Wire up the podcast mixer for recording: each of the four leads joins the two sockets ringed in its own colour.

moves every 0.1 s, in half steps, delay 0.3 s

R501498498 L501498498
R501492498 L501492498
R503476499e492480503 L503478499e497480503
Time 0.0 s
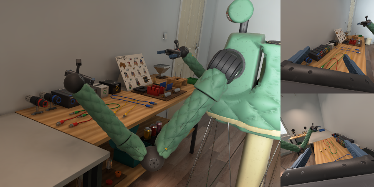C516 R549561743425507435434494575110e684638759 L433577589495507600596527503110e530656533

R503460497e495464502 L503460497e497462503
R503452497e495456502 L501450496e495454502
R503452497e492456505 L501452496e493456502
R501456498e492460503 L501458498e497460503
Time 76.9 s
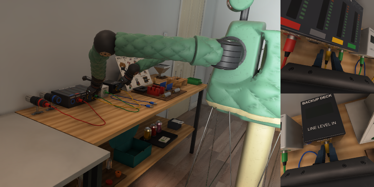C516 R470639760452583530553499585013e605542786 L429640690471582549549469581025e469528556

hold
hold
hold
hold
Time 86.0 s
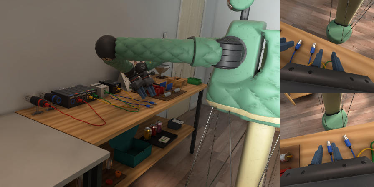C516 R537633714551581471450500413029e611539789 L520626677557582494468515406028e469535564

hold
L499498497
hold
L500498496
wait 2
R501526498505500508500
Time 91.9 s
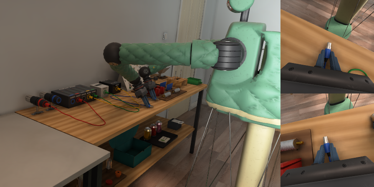C516 R542646737544586474450499413017e624543793 L529647695553583482467500406017e475545593

R505420459500534500500 L506422434501536503500e493448484
R504426450502544501500 L505424420501546503500
R501430447502548501500 L503428415501548503500
R502430449500548500500e528482506 L504428418501550503500
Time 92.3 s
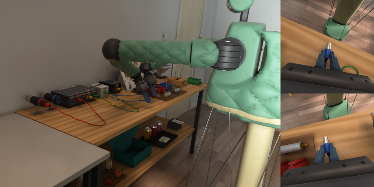C516 R542633734541586471442500418017e630538795 L529634690550584477457500409017e473534589

R502424451501548503500 L503422422501552503500
R500420457501548503500 L501418432501552503500e501440481
R500418461502548501500e530474505 L501414436501552503500e502438479
R501414464502548501500e529468503 L502410441501552503500e504442480
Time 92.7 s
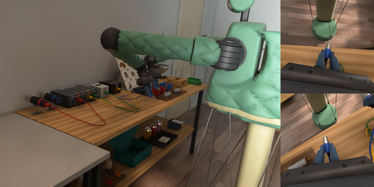C516 R542618723528587459417500444017e639533797 L529618672536585463428500431017e471522581

R500412466502548501500e529470503 L500410444502550501500e505442476
R500414468500546500500e527472502 L498414450504548501500
R498422473500542500500 L500420457504542501500
R498438478500532500500 L500436466502534501500
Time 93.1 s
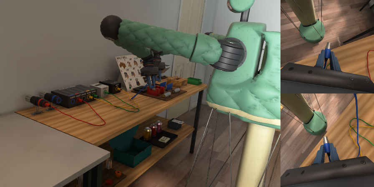C516 R542600715510588454403500477017e647525798 L529600659518587454407500463017e472507574

R499452485501524498500 L499452476500526500500
R499472491501514498500 L499470487500514500500
hold
R501498498
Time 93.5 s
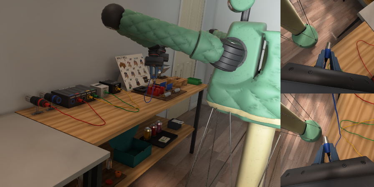C516 R542585710497588453400500506017e652520798 L529584651504588453400500492017e473498568

hold
hold
hold
hold
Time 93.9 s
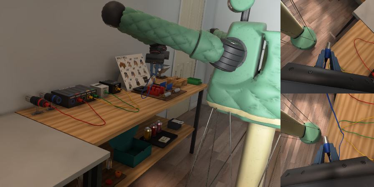C516 R542583710496588453400500510017e653520798 L529582650502588453400500496017e473497568

hold
hold
hold
hold
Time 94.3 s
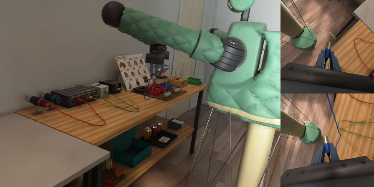C516 R542583710496588453400500509017e653520798 L529582650502588453400500495017e474497568

R501496496
R496496494501502503500 L495498496500502500500
R470500482499514502500 L469502490498516499500
R441504469497528501500e442498495 L437506484498530499500
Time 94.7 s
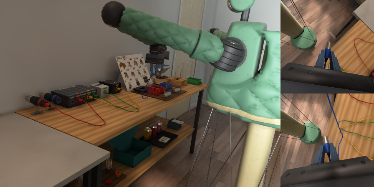C516 R542583710496588453400500509017e653520798 L529582650502588453400500495017e473497568

R415506459496538500500e422494491 L412506479497540501500
R402504453495544502500e411490485 L400504476497546501500e506478474
R397500449497546503500e407488481 L395502478497550503500e511456476
R399496450496548505500e404486478 L395498478497550503500e510470469
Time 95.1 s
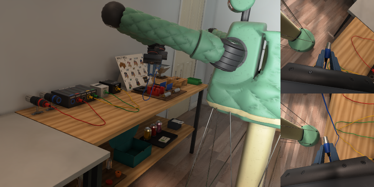C516 R533584706489588453403500523017e643519797 L519584648495587452401500511017e473498563

R402496453496546505500e403484473 L397494479497550503500e503492460
R398496452496546505500e399484467 L394496480497550503500e500502457
R398496454496546505500e397484462 L394496480498550506500e501502453
R398498454497548503500e394486457 L393498482500550506500e502504449
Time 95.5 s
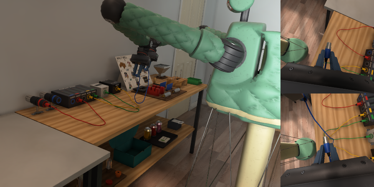C516 R510585696472586457417500555017e623514792 L496585644477586454411501546017e475491554

R402500455495548502500e397492451 L395500483500550504500e498524439
R398500454492548503500e394498446 L393498482502552505500e499532431
R400502453493548502500 L395502483506550507500e503528426
R402504453491548501500 L398502486508550507500e507522432
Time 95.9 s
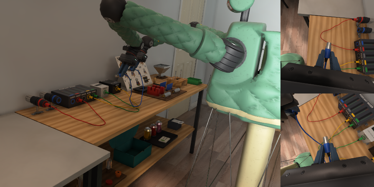C516 R488585686457584467441501580017e602510783 L472585640459584465434500575017e475492541

R403506456489546502500 L400502487509550505500e509526428
R405510457487546501500 L401504489511550504500e510532429
R406520459484548502500 L403512490513548505500e510540429
R410530461483546504500 L409520491514546503500e509544437
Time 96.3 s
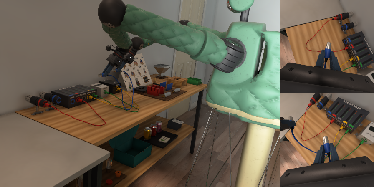C516 R465587676447582478472508596017e581511771 L449586637447583486467495594017e477496524

R414542462485542505500 L415528493514546501500e507542454
R419550466487540506500 L420534495513544501500
R424560470487538506500 L425540494513540501500
R429566472489536506500 L431544495511536498500
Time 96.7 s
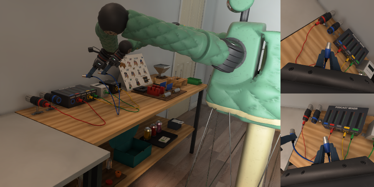C516 R444593666440579488506519598017e564520757 L428591634445583512502486599017e480504508

R435568473491534507500e444578424 L436546494511536498500
R441568475491532507500e449576422 L443548493509532499500
R450562479492526505500e455568427 L453542495509526499500
R463552486494522504500 L462532498507522498500
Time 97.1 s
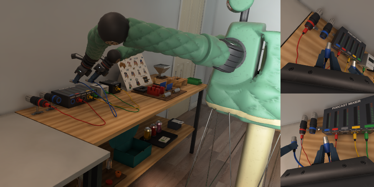C516 R427607659436577498532529590017e551535743 L411601633453581534531478593017e481511503

R474540490496516505500 L474526496504516500500
R483524493499510504500 L483512500504510500500
R494512498499506502500 L494506500
hold
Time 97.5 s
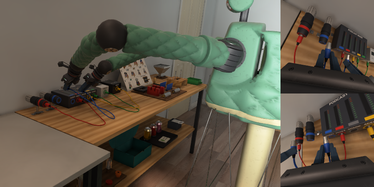C516 R416620654434575506547535581017e545546732 L400611631462580547548473584017e480517504

R504496501
hold
hold
hold
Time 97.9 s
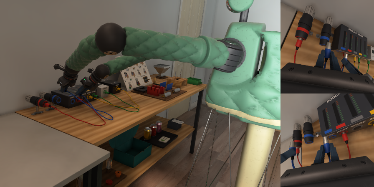C516 R414623654433574508549536579017e544548730 L398612631464579550550472582017e480518504

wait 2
R505496504 L507494505
R504494506 L509494505
hold
R504496501
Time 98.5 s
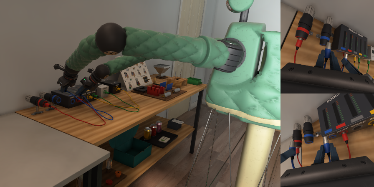C516 R414623654433574508549536579017e544548730 L398612631464579549550472582017e480518504

hold
hold
R506522500496496494500 L511526498498502499500e489516522
R508548501492494486500 L517554494e489522522
R507560503491494486500 L516568493
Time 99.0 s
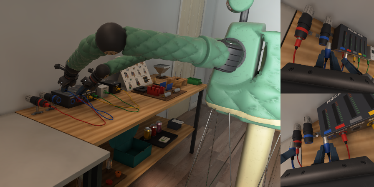C516 R414623654433574508549536579017e544548731 L398612631464579549550472582017e480518504

R504558501491494490500 L510564497
R498544506496496494500 L503550503
R493526508 L495530507
R490510509e490512475 L492512510
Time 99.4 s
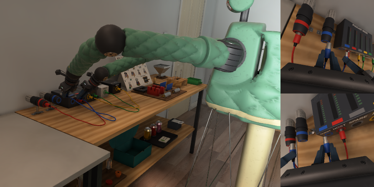C516 R415634655439579502549536579017e545555730 L400624630465580549550472582017e478523506

R490500509 L490500509
R488494508 L490494509
R491494507 L492494510
R495496507 L495494507
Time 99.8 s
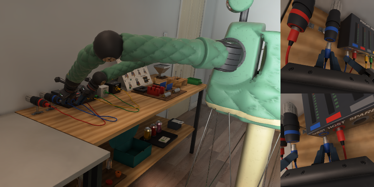C516 R413640656441581500549536580017e544556728 L398631632465580549551472582017e477525509

hold
R501498503
hold
R500498504 L501496503
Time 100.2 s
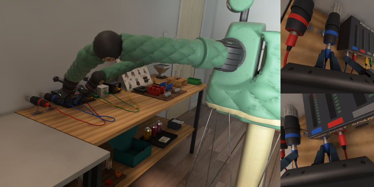C516 R411639657441580500549536580017e544556727 L396631633465580549550472582017e476526511

R493498508 L495496507e488510530
R487498512 L487496512
R483498515 L481496516
R483500517 L483496515
R482500514 L483496515
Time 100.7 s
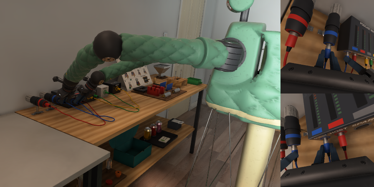C516 R410639658441581500549536580017e543556726 L395631633465580549550472582017e476525513

hold
hold
R501500503 L499496504
R509500499 L507496498
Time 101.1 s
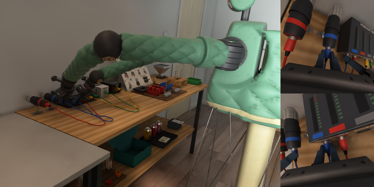C516 R408639659442581500549536580017e543557724 L394631634466581548550472582017e475526515

R511498498 L509496499
hold
hold
hold
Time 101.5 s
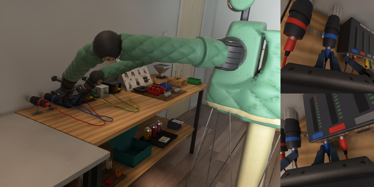C516 R408639659440580500548536580017e543556726 L394631634465580549550472582017e475526513

hold
R511498500
hold
hold
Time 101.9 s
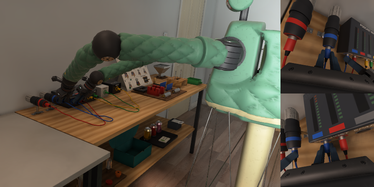C516 R408639659440580500548536580017e543556726 L394631634465580549550472582017e476525513

R509498499 L506496500
R506498500499500497513 L506496502500500500513
hold
hold
R506498500500500500500
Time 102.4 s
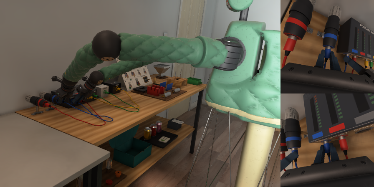C516 R408639659440580500548536580017e543556726 L394631634464580549550472582017e476525513

hold
hold
hold
hold
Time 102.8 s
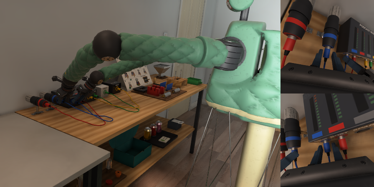C516 R409639659440580499548536580030e543556726 L394631634465580549550472582030e476526513

R503498499
hold
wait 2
R526470499 L517470485
R548440499503502499500 L529440469497500501500
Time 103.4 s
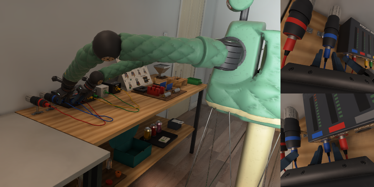C516 R408640658441580499548536580030e543557726 L394631634465580549550472582030e476526513

R558416501515504495500e500446517 L538414463491500507500e516458463
R558406499525502490500e487426499 L542406469485500511500e514466469
R558400499532502489500e482418486 L540402475480500514500e513482473
R556400500534502485500e481418478 L538404474476500512500
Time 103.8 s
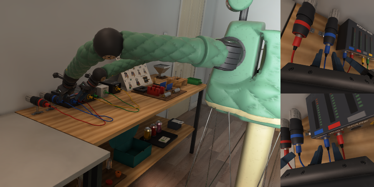C516 R416629658442581504550532581030e545549732 L399620629463580547551476583030e479519504

R550408498525500484500e486430482 L534406479478502507500
R543416500517500485500e492442486 L529412486483502504500e501476509
R535428503511500487500 L525428490486500503500e504474501
R527444502508500490500 L521444491491500501500e502474505
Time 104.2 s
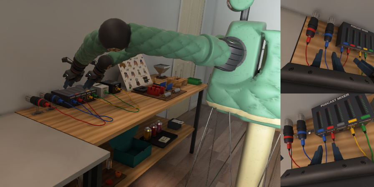C516 R428609658449583522552509585030e544529732 L407599623456583534553493585030e484511496

R517466500 L512466496496500500500e498484512
L507488498e492502514
hold
hold
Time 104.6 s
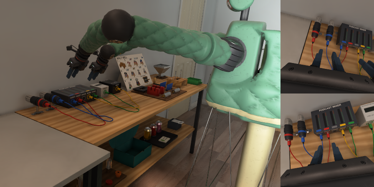C516 R434598658455585527552500585030e544520732 L411588621455585528553500585030e486506494

R504498501
hold
R506494502
R506494502 L504494501
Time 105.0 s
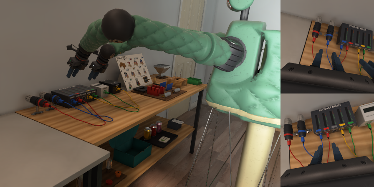C516 R433598658455585527553500585030e544520732 L410588621455585528553500585030e486506494

hold
R502496501
L502496501
hold
